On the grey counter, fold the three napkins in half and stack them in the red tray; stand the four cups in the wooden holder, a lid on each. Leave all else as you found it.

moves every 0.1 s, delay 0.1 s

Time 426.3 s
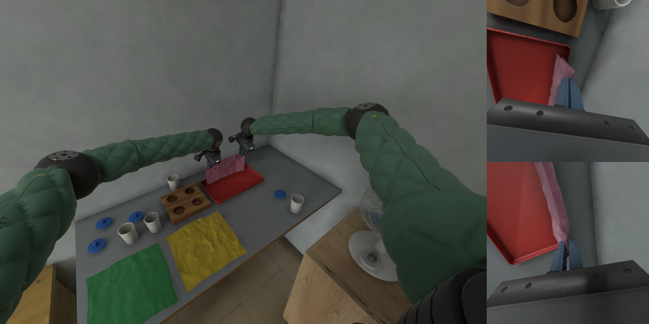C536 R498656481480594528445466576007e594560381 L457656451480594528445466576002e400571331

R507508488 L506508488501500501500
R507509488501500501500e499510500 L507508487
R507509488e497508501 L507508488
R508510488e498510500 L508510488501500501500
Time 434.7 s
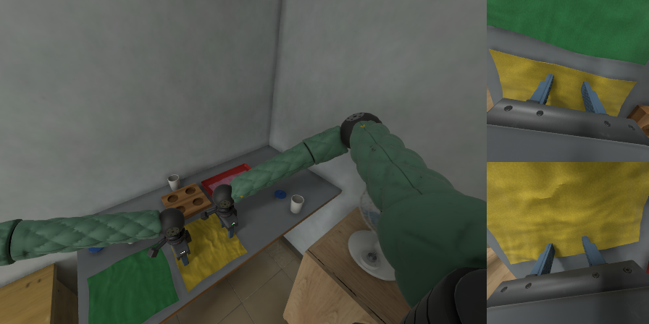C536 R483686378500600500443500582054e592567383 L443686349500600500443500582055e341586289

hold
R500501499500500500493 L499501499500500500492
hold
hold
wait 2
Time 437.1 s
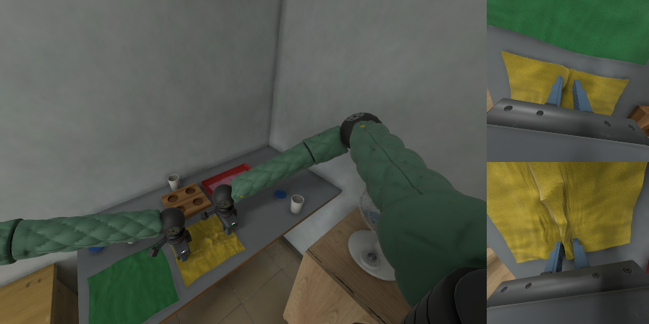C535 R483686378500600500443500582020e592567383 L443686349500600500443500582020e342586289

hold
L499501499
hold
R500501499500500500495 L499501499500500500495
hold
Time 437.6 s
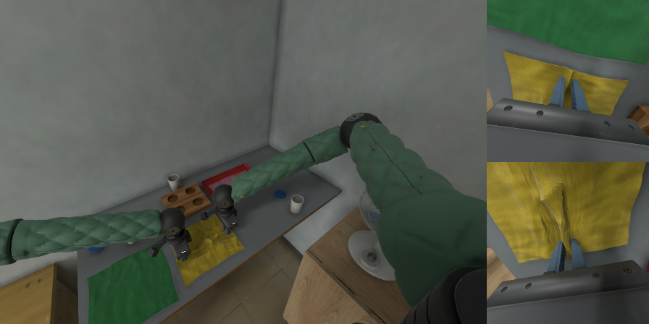C535 R483686378500600500443500582010e592567383 L443686349500600500443500582008e341586289

hold
hold
R500501499500500500495 L499501499501500500495
R500501499500500500495
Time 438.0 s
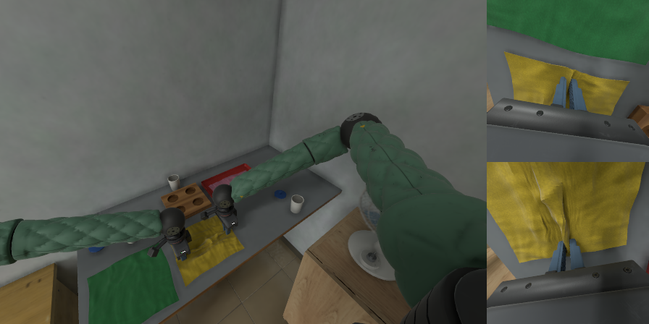C535 R483686378500600500443500582007e592567383 L443686349500600500443500582002e341586289

hold
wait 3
R500497498e494498502 L499497499e502497503
R500493498 L499493499
R500488499 L499488499
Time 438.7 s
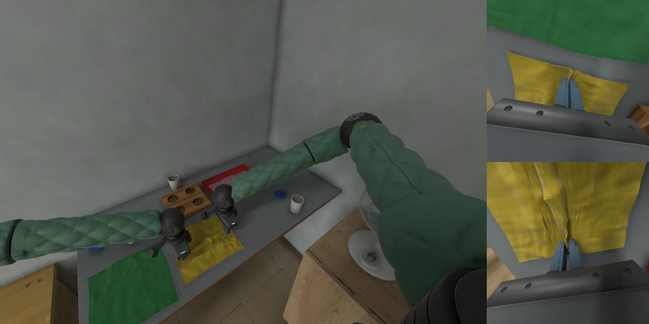C536 R483685378500600500443500582007e592566383 L443685349500600500443500582002e341585289

R500485499 L499485498
R500482498 L500482498
R500480498 L500480498
R500476499 L500476499
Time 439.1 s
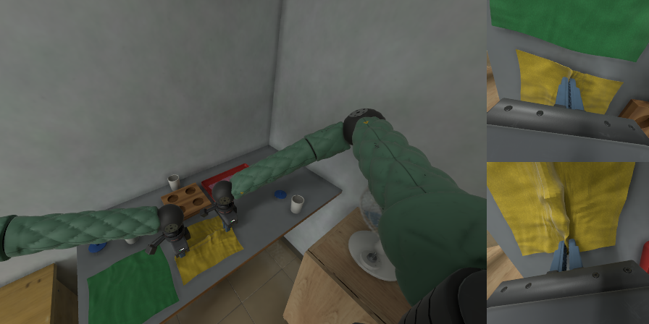C536 R483679377500600500443500582007e594562382 L443679349500600501443500582002e340582288

R500472500 L500473500
R500469501e500485500 L500470501e500484504
R500466501 L500466502
R500465502 L501465501499499500500
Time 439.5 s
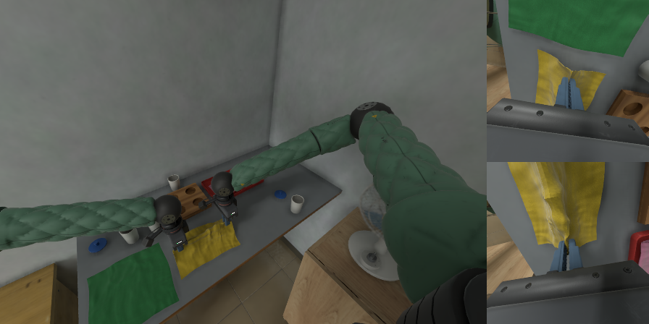C536 R483667378500600500443500582007e597555381 L443667350500600501443499582002e339574288

R500466502500499499500 L501466501
R501469502 L501470502
R500472503e501489499 L500473503
R501481504e499491500 L501481503e502490504
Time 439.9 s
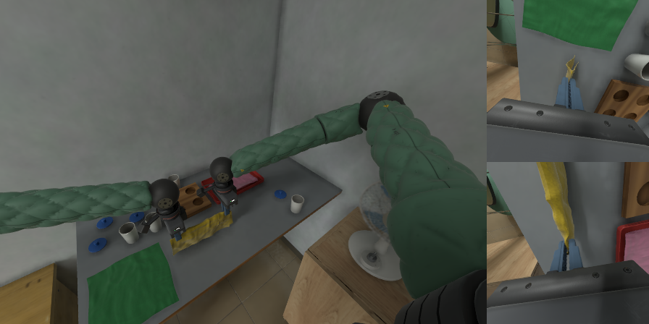C536 R484653380501600500442500581007e600549380 L443653351500600500442500582002e338568288

R501485506 L502485505
R504489511 L506488510
R509493516501500501500 L510493515501500501500
R514492524 L514493524
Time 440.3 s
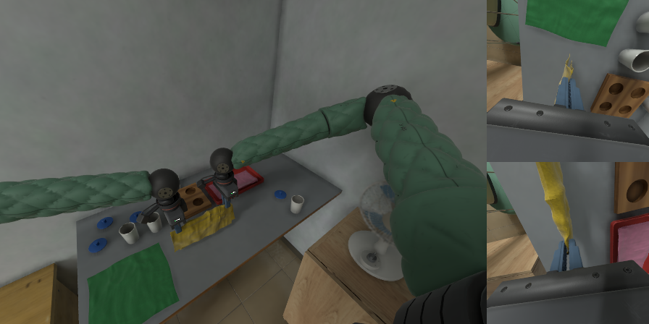C536 R485648384501600500442500581007e604546379 L445648355500600500442500582002e341565293

R518492530502500501500 L518493529502499501500
R521493535502500501500e512499495 L521493534503499501500
R522493538503499501500 L522494538503500502500
R523494541503499502500 L523494541503500502500e533499531
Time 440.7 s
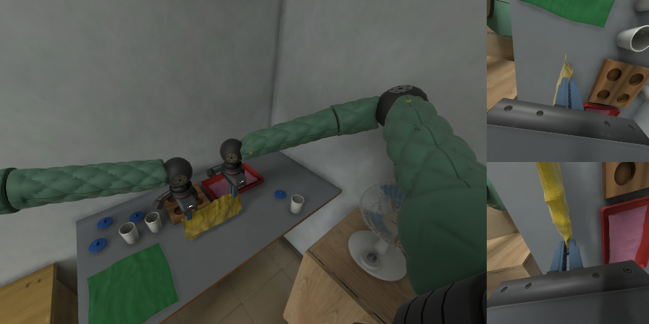C536 R493646398499600502442497581007e612545375 L453646369498600503442497581002e351564303

R523495543503500502500 L523495543503500502500e536501531
R522494544503500501500 L522495544503500502500e536500529
R520494545503500501500 L520495544503500502500
R517496543503500502500 L517496543503500502500
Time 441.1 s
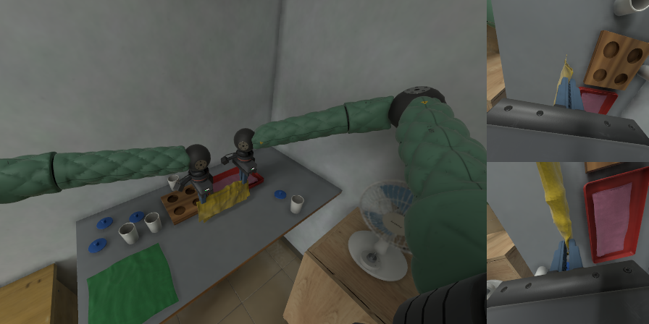C536 R503644417496600506441493581007e618546372 L463644388495600506442492581002e365562315

R514496540504500502500e497504502 L514496540504500502500
R510497536504500502500e491503505 L509497536504500502500
R505497533503500502500 L504497533504500502500
R499498531503500502500 L499499531504500502500
